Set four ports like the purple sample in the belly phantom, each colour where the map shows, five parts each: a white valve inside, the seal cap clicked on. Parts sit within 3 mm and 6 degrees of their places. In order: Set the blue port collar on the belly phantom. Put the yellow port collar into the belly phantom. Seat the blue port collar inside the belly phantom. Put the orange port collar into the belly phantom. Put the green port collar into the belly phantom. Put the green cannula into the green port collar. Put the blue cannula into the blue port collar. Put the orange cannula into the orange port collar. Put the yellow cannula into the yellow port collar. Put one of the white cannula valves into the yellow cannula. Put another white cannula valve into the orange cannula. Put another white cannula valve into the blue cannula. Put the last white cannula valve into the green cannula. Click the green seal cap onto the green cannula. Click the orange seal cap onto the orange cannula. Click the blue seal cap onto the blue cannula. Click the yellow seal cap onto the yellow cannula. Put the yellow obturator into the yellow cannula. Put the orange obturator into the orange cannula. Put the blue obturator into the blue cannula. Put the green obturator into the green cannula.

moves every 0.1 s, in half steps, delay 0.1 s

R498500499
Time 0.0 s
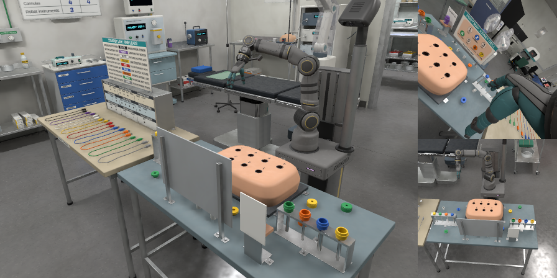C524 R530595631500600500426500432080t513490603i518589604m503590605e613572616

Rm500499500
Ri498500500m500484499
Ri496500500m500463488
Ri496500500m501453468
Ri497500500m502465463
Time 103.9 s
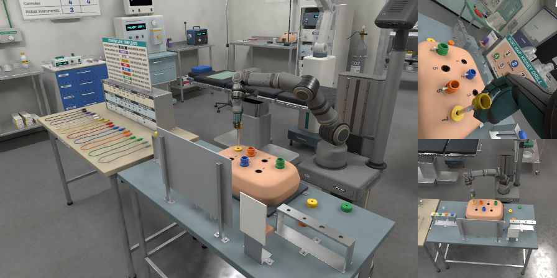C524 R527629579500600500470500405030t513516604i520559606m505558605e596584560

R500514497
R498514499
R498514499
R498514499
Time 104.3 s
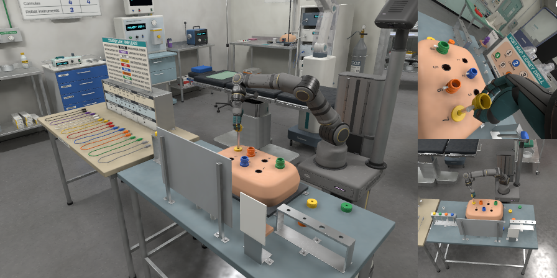C524 R527632578500600500470500405030t513516604i520559606m505558605e596584559

R500512500
hold
hold
hold
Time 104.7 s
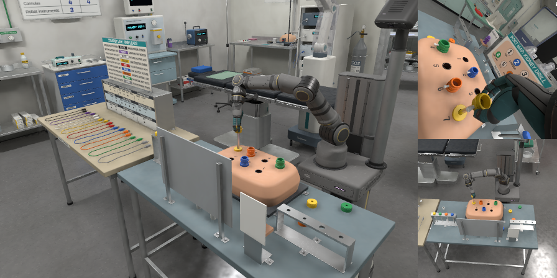C524 R527634579500600500470500405030t513516604i520559606m505558605e596585559

hold
R500510500
R500522500
R500544500500498500500
R499564502
R499578502497496500500
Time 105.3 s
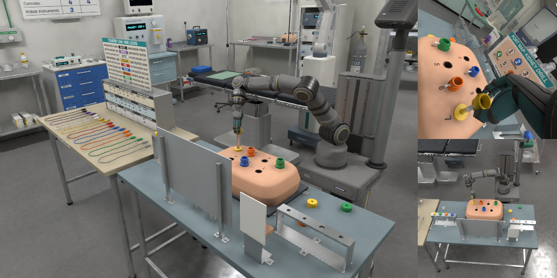C524 R527636579500600500470500404030t513516604i520559606m505558605e595585559

R499582502e476522492
R500574500497496500500
R500560500
R500544500
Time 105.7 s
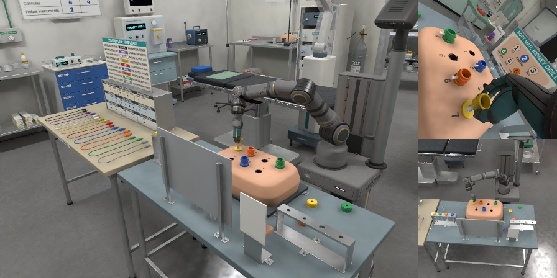C524 R527648579500600499472499404030t513516604i520559606m505558605e592588558

R500528500
R500516500
hold
hold
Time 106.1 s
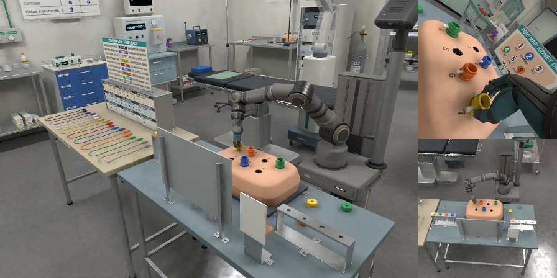C524 R527654579500600498473498404030t513516604i520559606m505558605e590589558

hold
hold
Rt500509499i499495499m500496499
R500498500t500499500i500499500m500499500
Ri500501500m500501500
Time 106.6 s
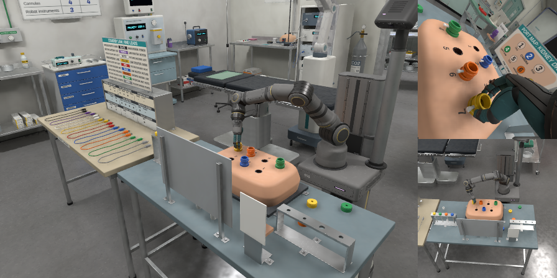C524 R527654579500600499473499404031t513515604i520559606m505558605e590589558

R500496500t500499500i500502500m500502500
R498488499t500499500i500503500m500503500
R498478499t500498500i500503500m500503500
R500462500t500493500i500510500m500509500
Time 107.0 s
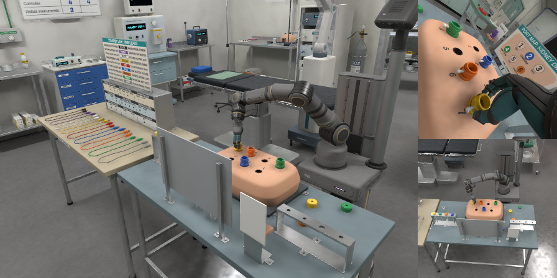C524 R527654579500600499473499404035t513513604i521561606m505561605e590589558

R501454498t500495500
R501460498t500497500i499506500
hold
Rm500501500
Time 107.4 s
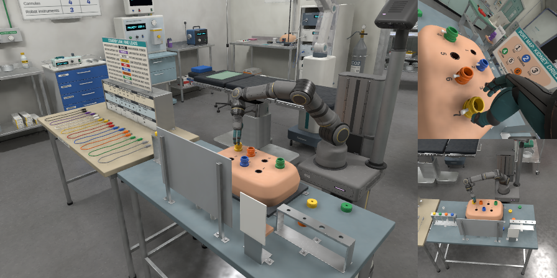C524 R527648579500600499473499404049t513508605i520570606m505569606e592587558

Rt500501500
R500498500
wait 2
Rt500498500i500503500m500496498
Rt500492501i498509501m499484491
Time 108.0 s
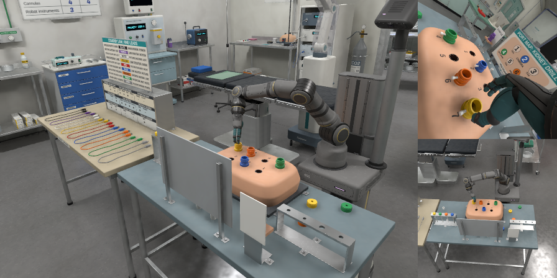C524 R527647579500600499473499404049t513509604i520570606m505570606e593587558

Rt500486500i495515499m499470473
Rt500484499i494514498m500473466
Rt500488498i495509497m501485469
hold
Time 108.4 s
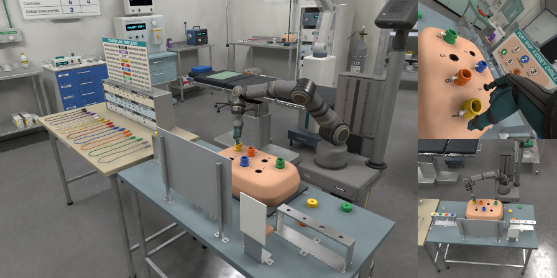C524 R527647579500600499473499404055t513496605i515585605m504541581e593587558

hold
Rm500500497
hold
Rm500500499
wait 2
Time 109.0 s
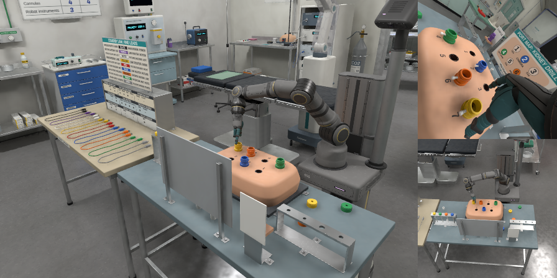C524 R527647579500600499473499404061t513489603i513589603m505537562e593587558

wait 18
R498490499t500504501i500490502
R498476499t500509501i500484502
R498448499500506497500t500512501i500483501
R496424495498512496500t500513500i500488500e514488501
R488420466498522493500t500512500i500495500
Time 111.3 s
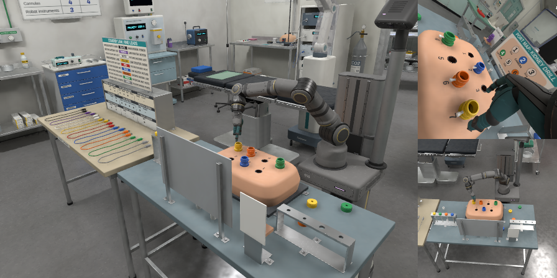C524 R527642579500600498472499404042t513499605i513572605m505537562e593587559

R475432432497530490500t500512500i500495500
R465470400495538489500t500504500i500494500
R458508382494542488500i500498500
R455540372492544487500t500499500e513508445
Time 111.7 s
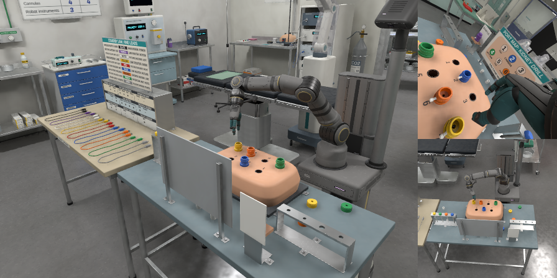C524 R524633569505600497457499410028t513510604i513565605m505537562e596585556

R453558371492546487500t500507499i500494499m500500499e508516442
R455568372492546487500t500502500i499500500m500499500e505522439
R456572374491546488500t500504500i500497500e504524441
R456574374490546490500t500500501i500503500e501528441
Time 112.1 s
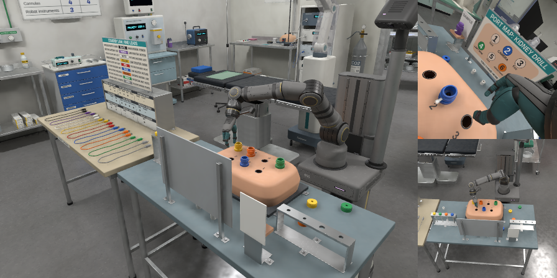C524 R517642550511599491437500422024t513513604i512563605m505536562e598586548

R456574374490546490500e499532440
R456574374489546492500t500499500e498538442
R455574375489546492500m500501500
R456574374488546493500
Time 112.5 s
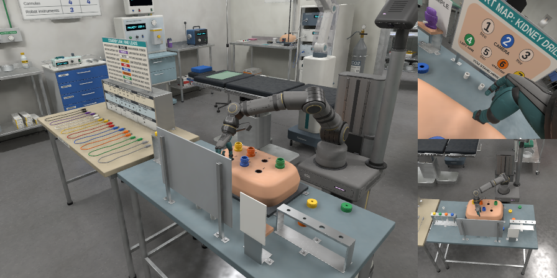C524 R510653530513598483420500440025t513513605i513565605m505536562e597591539

R455574375488546493500
R456574374486546495500
R457574376486544495500
R460572382488540496500e489572450
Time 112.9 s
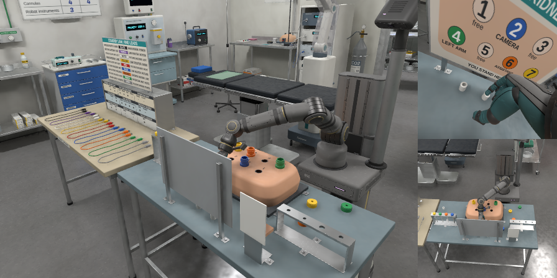C524 R503664511512596474408501461026t513513604i513565605m505537562e596599531

R463568391490532497500e486574458
R473560415493522500500e488566466
R481552439494514501500
R489540465
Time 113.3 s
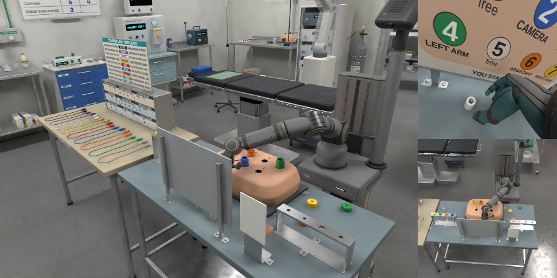C524 R497674495509594467403501476026t513513604i513565605m505537562e594610524

R495530479499504502500
R500522490
R501514496
R500508497
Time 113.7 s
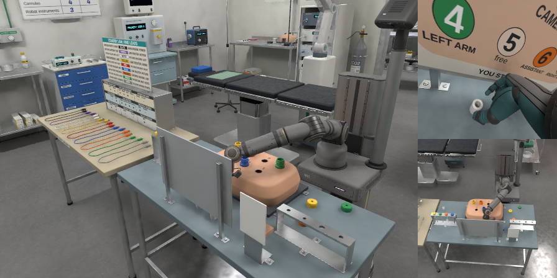C524 R496679492507594466402500479026t513513604i513565605m505537562e593614523

hold
hold
R500500500
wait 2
R501510498t500505500i500495500
R501520496
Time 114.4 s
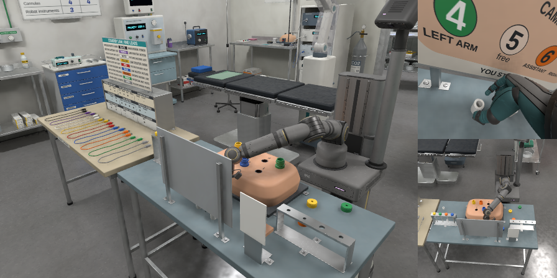C524 R496680491507594466402500479026t513513604i513565605m505537562e593615522

R501524496t500505500
R501522496t500505500i500496500
Rt500504500i500496500
R501508498t500504500i500496500
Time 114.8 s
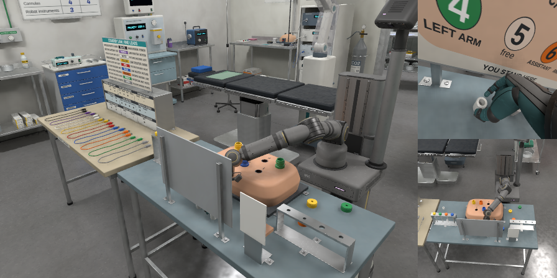C524 R496683490507594467402500479018t513518605i513560605m505537562e592616522

Rt500504500i500496500
Rt500505500i500496500
Rt500505500i500496500
R500498500t500501500i500499500
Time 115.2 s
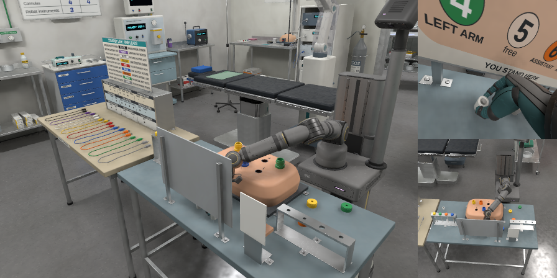C524 R496684490507594466402500479011t513522605i513556605m505537562e592616522

R500494500t500505498i501495498m500500499
R500486503t500509497i501491497m500500497
R503474512t501510497i502490497
R509460532500498500500t501510497i501491498m500500497
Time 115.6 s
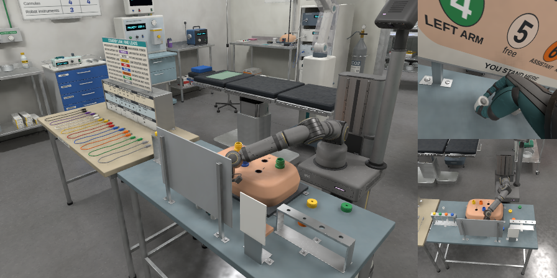C524 R496683490507594467402500479010t513524604i513555605m505537561e592616522

R519444559500496500500m500500497
R528430587500494500500
R535420608500492500500t501509498i501490497m500500497e529420531
R538416620501490498500e530420537
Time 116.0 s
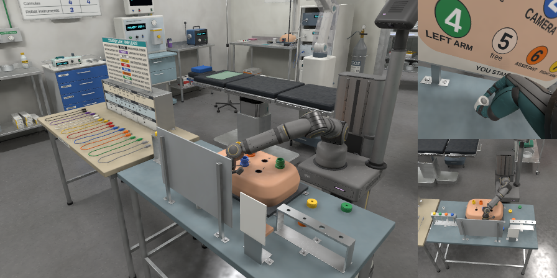C524 R499676497507594467403499477009t513525604i513555605m505537558e595609524

R541414624501490498500e528426543
R541414627501490498500m500500498e526428549
R541416627501490498500e524434552
R541416627500490497500e521440555
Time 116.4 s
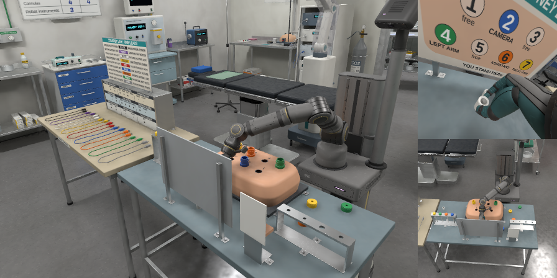C524 R505663515509594467404499473009t513524604i513555605m505537555e599597530

R541416627500488497500m500501498e519446556
R540416628500488497500e517452557
R540416628501488498500e515458558
R540414628500490500500e513462557
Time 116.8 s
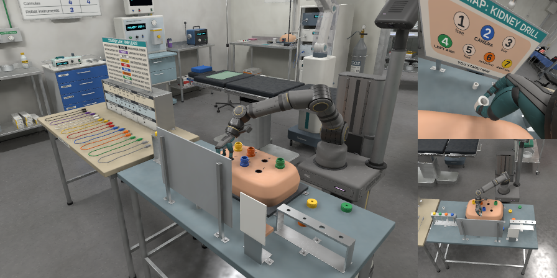C524 R511650534511594467405500467010t513524604i513555605m506538553e603588538

R541414627500490500500
R541414627501490498500
R540418628501488498500
R540424631501488498500
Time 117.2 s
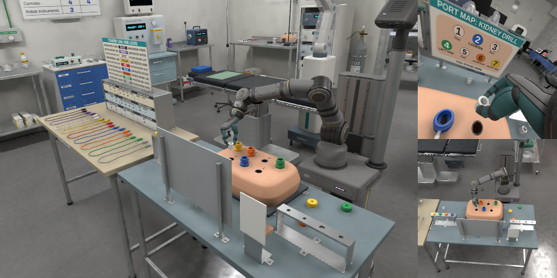C524 R518637553512594468407499462010t513524604i513555605m506538553e605582547

R541444630501488498500
R541472624501490498500e477502545
R530522591500492500500e471510529
R519566556500494500500e469516512
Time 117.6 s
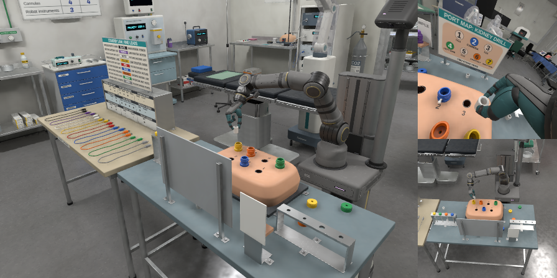C524 R525628572514594469410500457010t513524604i513555605m506538553e604580556

R508584523
R503580510501496498500
R500560503
R500542500
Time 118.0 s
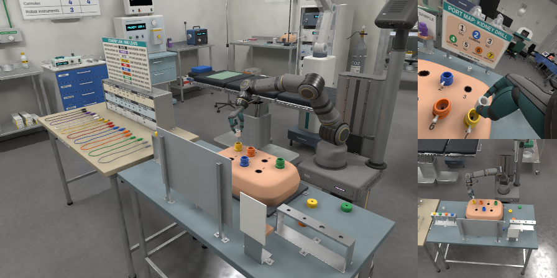C524 R527638579515594469411500454010t513524604i513555605m506538553e600582557

R498526499
R498516499
hold
R500504500
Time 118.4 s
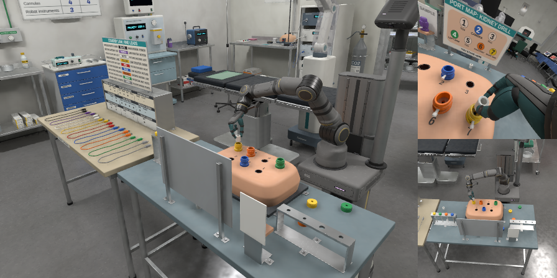C524 R527644580516594470411500454010t513524604i513555605m506538553e598583557

hold
hold
hold
R500502500
R501506498
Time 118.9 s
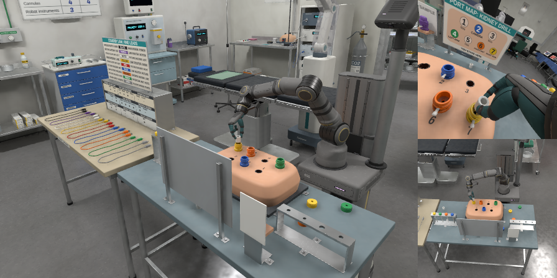C524 R527644580516594470411500454010t513524604i513555605m506538553e598584557

R501510498
R501512498
R500514500
R500514500
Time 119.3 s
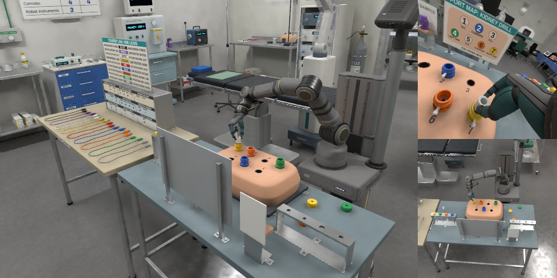C524 R527646580516594470411500454010t513524604i513555605m506538553e598584557

R500514500
R500514500
R500512500
R498512499
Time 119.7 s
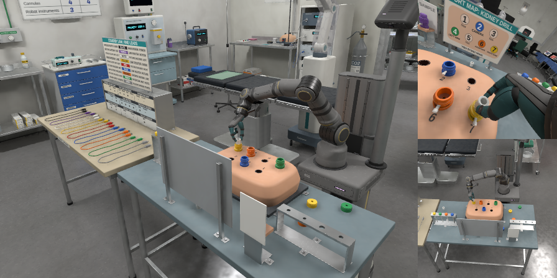C524 R527648580516594470411500454010t513524604i513555605m506538553e597584557

R498512499
R498514499
R500514500
R500514500
